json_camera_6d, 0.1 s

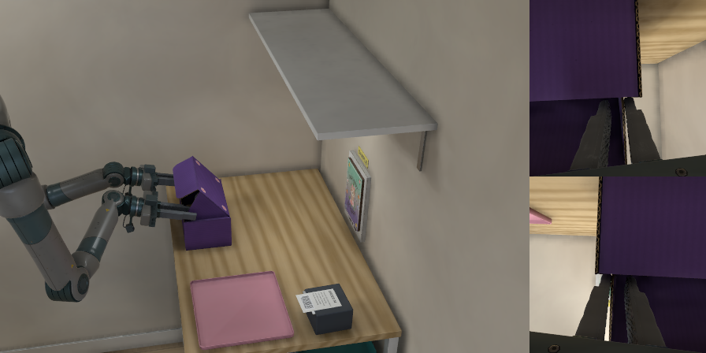R -238 122 2154, 97 13 21, -10 -59 80, 18. L -276 17 2331, 93 9 35, -29 -40 87, 18. Base. Camera 2200, 0 -86 -51
{"right": {"position": [-0.238, 0.122, 2.154], "rotation": [-0.231, 0.796, 0.560, -0.096, -0.591, 0.801], "gripper": 0.018}, "left": {"position": [-0.276, 0.017, 2.331], "rotation": [-0.216, 0.912, 0.349, -0.285, -0.401, 0.871], "gripper": 0.018}, "base": [0.000, 0.000, 0.000]}

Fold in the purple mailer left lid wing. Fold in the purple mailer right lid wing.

{"right": {"position": [-0.237, 0.122, 2.154], "rotation": [-0.232, 0.796, 0.559, -0.095, -0.590, 0.802], "gripper": 0.018}, "left": {"position": [-0.276, 0.018, 2.330], "rotation": [-0.222, 0.909, 0.352, -0.284, -0.405, 0.869], "gripper": 0.018}, "base": [0.000, 0.000, 0.000]}
